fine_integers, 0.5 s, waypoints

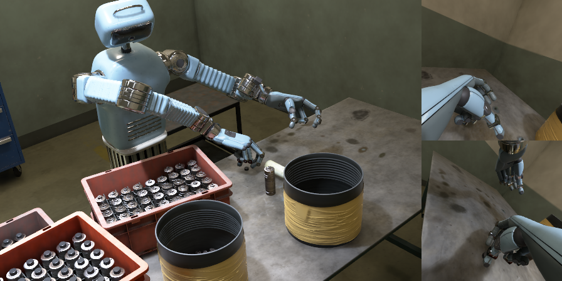R 472 186 828, -1 -2 -100, 72 69 -2, 29, tips 16 67 126, 26 112 128, 7 112 127, -10 63 72, -21 60 63. L 598 351 965, 71 -47 -53, -50 -86 8, 66, tips 16 -46 128, 26 -128 127, 6 -128 127, -9 -63 71, -21 -61 63. Camera 1718 -819 1793, -72 50 -47, 61 79 -10
47156,18640,82782,-12282,-28880,311,2911,1634,6663,12634,2574,11209,12764,674,11238,12741,-971,6268,7179,-2068,6021,6336,59794,35089,96512,24270,-6023,13010,6599,1613,-4558,12799,2563,-12800,12738,647,-12813,12705,-902,-6290,7144,-2075,-6056,6278

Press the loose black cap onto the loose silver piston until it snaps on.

47198,18654,81488,-12144,-28933,293,2919,1629,6583,12621,2615,11230,12759,673,11256,12747,-1002,6271,7211,-1969,6032,6317,59797,35082,96498,24269,-6023,13010,5993,1614,-5024,12772,2566,-12738,12740,745,-12731,12707,-1002,-6290,7144,-1967,-6058,6277
